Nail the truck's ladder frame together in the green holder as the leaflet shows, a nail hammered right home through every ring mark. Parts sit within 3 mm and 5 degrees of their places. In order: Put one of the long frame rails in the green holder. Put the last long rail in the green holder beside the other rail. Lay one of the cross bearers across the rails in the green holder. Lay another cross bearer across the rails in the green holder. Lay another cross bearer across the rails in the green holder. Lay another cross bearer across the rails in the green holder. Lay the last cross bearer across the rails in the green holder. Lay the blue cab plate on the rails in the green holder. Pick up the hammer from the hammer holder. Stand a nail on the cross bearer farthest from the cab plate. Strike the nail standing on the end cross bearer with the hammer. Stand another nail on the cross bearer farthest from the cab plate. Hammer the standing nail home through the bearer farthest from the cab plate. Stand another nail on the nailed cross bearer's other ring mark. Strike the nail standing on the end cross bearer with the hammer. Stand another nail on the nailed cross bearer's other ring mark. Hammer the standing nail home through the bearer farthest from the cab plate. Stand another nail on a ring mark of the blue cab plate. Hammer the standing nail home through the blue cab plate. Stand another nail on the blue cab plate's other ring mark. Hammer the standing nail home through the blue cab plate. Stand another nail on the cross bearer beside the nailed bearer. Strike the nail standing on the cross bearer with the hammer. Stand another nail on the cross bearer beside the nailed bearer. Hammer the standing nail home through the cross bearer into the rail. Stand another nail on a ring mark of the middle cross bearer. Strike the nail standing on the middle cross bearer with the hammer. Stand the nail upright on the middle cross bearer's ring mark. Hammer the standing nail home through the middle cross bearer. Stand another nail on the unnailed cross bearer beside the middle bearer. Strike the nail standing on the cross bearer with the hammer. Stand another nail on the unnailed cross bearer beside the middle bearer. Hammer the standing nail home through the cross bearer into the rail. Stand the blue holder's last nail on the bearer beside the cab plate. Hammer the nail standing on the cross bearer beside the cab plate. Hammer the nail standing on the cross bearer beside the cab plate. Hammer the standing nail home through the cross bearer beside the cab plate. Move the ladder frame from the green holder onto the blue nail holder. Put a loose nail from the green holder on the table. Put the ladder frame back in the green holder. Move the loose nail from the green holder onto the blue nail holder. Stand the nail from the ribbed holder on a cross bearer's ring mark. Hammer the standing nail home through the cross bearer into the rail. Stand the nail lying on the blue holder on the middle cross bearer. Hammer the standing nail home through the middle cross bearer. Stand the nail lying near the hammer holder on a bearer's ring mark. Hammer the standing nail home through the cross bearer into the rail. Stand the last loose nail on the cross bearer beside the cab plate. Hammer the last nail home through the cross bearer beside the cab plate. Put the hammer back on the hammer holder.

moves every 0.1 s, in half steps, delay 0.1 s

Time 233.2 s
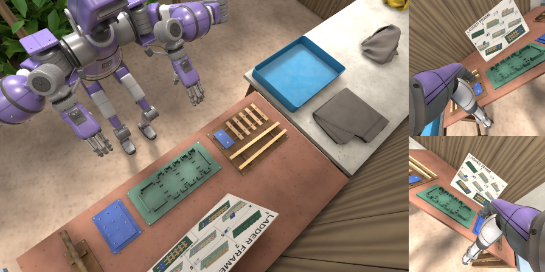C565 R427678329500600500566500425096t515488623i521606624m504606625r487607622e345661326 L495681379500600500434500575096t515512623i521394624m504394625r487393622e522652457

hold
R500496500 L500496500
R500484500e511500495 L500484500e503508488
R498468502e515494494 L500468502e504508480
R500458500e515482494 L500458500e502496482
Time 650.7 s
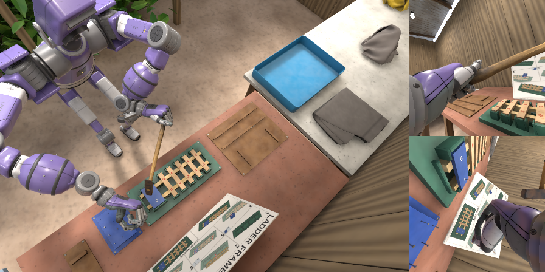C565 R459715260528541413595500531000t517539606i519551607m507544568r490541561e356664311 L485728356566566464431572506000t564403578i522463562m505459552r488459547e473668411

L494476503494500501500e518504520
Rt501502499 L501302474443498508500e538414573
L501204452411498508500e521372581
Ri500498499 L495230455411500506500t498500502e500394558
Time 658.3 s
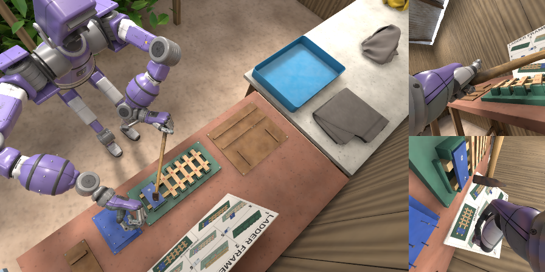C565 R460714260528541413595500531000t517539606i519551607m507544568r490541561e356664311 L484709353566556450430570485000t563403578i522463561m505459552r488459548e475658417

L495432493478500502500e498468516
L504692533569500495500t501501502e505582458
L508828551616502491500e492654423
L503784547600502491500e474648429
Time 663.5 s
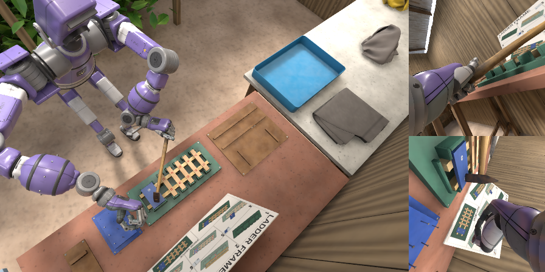C565 R459714260528541413595500531000t517539606i519551608m507544568r490541561e356665311 L484743359568568472432573510000t557395569i523461563m506461554r488464551e473676409

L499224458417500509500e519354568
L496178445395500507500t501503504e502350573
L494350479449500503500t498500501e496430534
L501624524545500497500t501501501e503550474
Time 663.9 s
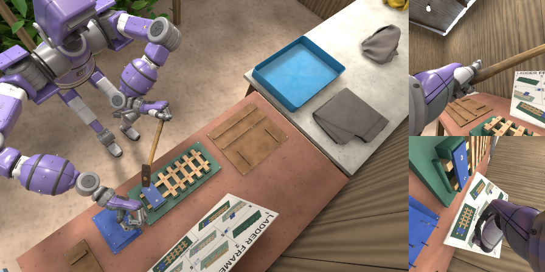C565 R459714261529541413595500531000t517539606i519551608m507544568r490541561e356665311 L483693350566546440429565472000t563401577i522462561m505459552r488459548e475652421

L509802547608500492500e497638431
L506820551614502490500e472664421
L497636528547502497500e487570468
Re500500500 L493376489461500506500e516430534
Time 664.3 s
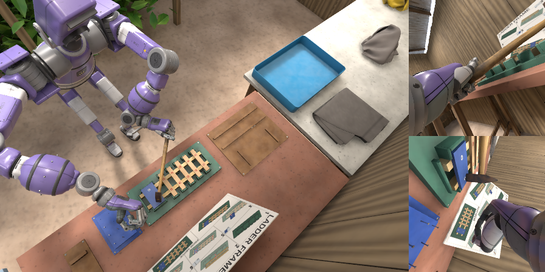C565 R459714260528541413595500531000t517539606i519551608m507544568r490541561e356665311 L484744359568568472432573510000t557395569i523461563m506461554r488464551e473677409

L499222458417500507500e519348568
L496170443395500507500t501503504e502342575
Rt501503500 L494356479453502503500t498500501e496432534
L501626524545500497500t501501501e505554474
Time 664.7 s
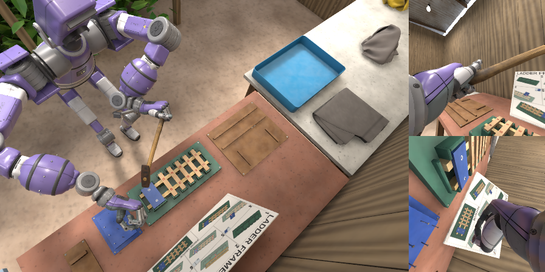C565 R459714261529541413595500531000t517539606i519551608m507544568r490541561e356665311 L483693350566546440429565472000t562401576i522462561m505459552r488459548e474651421

Re500502500 L507802547606500491500e496640429
Rt501502499 L504832553616500491500t502502502e471670416
L497642528551502496500e498592480
L494404495475500505500e524458537
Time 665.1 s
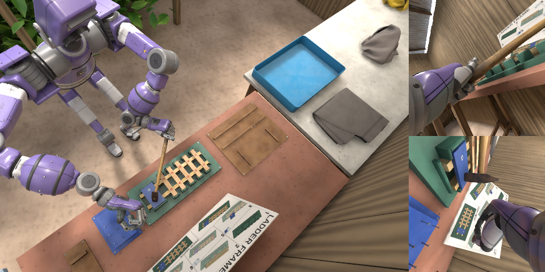C565 R459714260528541413595500531000t518540606i519551608m507544568r490541561e356665311 L484745358568567472433573511000t557394568i523461563m506461555r489464552e474679410

L503258468429498508500e514356554
Rt500501499 L498188445401500507500e495330562
L492282463427500504500t500501501e491394543
L499544512518500498500e499516490
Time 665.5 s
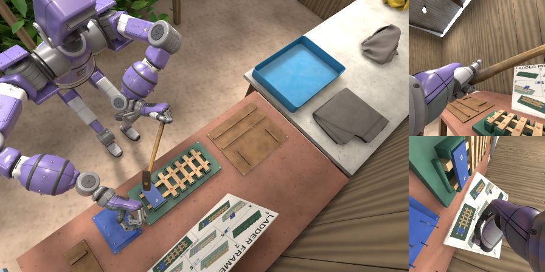C565 R459714260528541413595500531000t517539606i519551608m507544568r490541561e356665311 L483693350565546440429565472000t563402578i522463561m505459552r488459548e475652421

L507760543591500494500e497608437
L506836553618500491500e473660413
L500714538577500492500e483622452
L493476505496500502500e520504522
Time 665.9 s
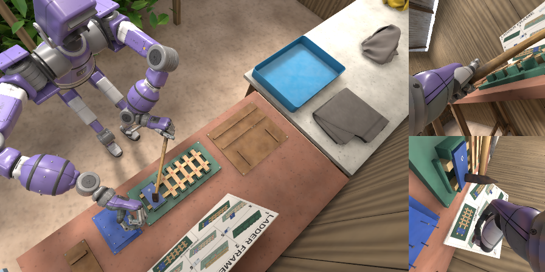C565 R459714260528541413595500531000t517539606i519551608m507544568r490541561e356665310 L484745358569567473433573512000t555394568i523461563m506461555r489464552e472677408

Re500500500 L501298476441500508500e526388557
L501202452409500508500e505336565
L493222453409500506500t499501502e494368558
L496462498488500501500t500501501e497478508
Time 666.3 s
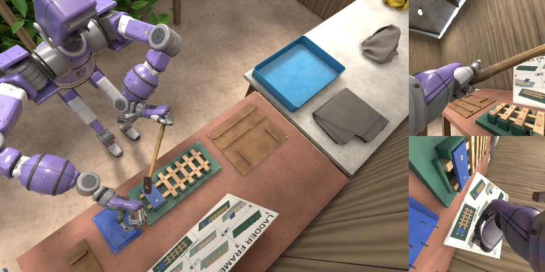C565 R459714260528541413595500531000t517539606i519551608m507544568r490541561e356665311 L484695350565547441429565473000t563402578i522463561m505459552r488459548e475652421

L504708535573500494500t502502501e501592452
L508832551616500491500e487658420
L503772547595502492500e476654439
L494546515518500500500e511544505
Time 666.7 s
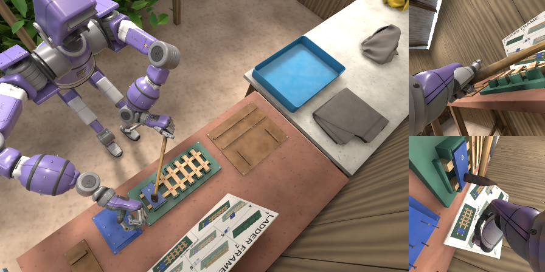C565 R459714260528541413595500531000t517539606i519551608m507544568r490541561e356665310 L485744358568568473433573512000t556394568i523461562m506460555r488463552e473677409

L497352488459498508500e523420543
Re500498500 L502332478455500503500e508392535
L497418488t500502503
L498484500498500500500
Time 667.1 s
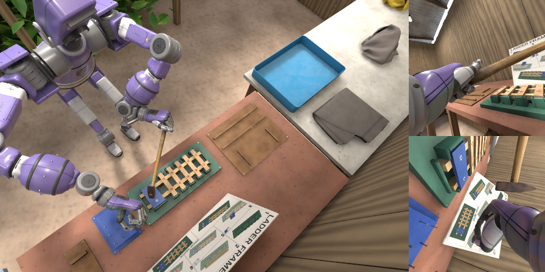C565 R459714260528541413595500531000t517539606i519551608m507544568r490541561e356665311 L484721355567561457431572495000t564403578i522463561m505459552r488459548e476664415

Lt500501502
L500486498494500501500
L498384480457500503500e499440526
L498272462417498507500e493398547
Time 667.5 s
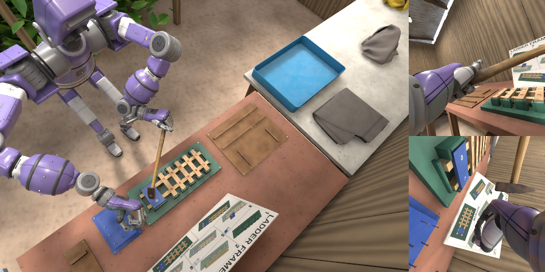C565 R459714260528541413595500531000t517539606i519551608m507544568r490541561e356665311 L484712353566557452430571488000t564404580i522464562m505459552r488459548e475659417

Rt501502499 L496398485459498504500e498454522
L501654530551500497500e504566466
L507816547607500494500e494644425
Rt500502499 L504818551612500492500e474664423
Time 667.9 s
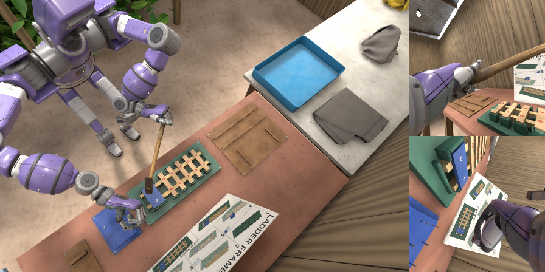C565 R459714260528541413595500531000t518539606i519551608m507544568r490541561e356665311 L485727356567564464431572500000t564403579i522463561m505459552r488459547e474666413

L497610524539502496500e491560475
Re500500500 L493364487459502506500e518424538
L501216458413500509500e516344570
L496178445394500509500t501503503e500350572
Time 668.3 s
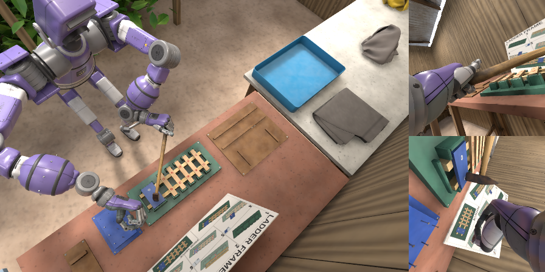C565 R460714260528541413595500531000t517539606i519551608m507544568r490541561e356665311 L485715353566558452430571488000t563403579i522464561m505459552r488459548e475660416

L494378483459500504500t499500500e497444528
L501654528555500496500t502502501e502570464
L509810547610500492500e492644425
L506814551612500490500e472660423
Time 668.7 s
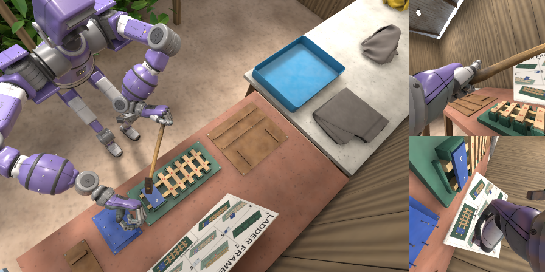C565 R459715260528541413595500531000t517539606i519551608m507544568r490541561e356665311 L485729356567565464431572502000t563403579i522463561m505459552r488459548e474667412

L498598522537500496500e490554477
Rt501503499e500500500 L493362487459500506500e518422540
L501218458415500509500e518348570
Rt501502499 L496184447397500507500t501502503e500352570
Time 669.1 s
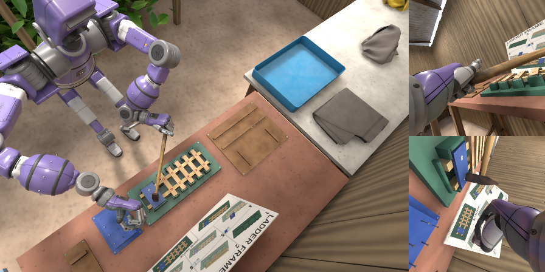C565 R460714260528541413595500531000t517540606i519551608m507544568r490541561e356665311 L485714353566557452430570487000t564403579i522464561m505459552r488459548e475661416

L494384485462500502500t499500501e497446526
L501646526553500496500t501501501e503564468
L509812549610500492500e496642429
L504812551610500490500e470658422
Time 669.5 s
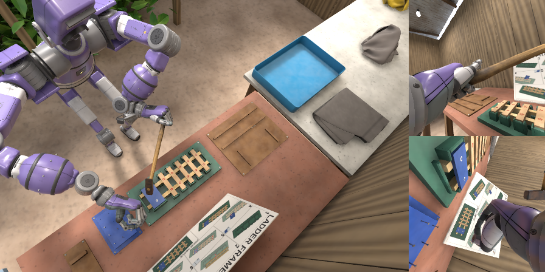C565 R459714260528541413595500531000t518539606i519551608m507544568r490541561e356665311 L485729356567565464431573501000t565403579i522463561m505459552r488459547e474667413

L496604522536500498500t500501501e489554475
Re500500500 L493364487459500508500e518422540
L501212458415500509500e520344573
L498182447399500507500t500502503e502352573
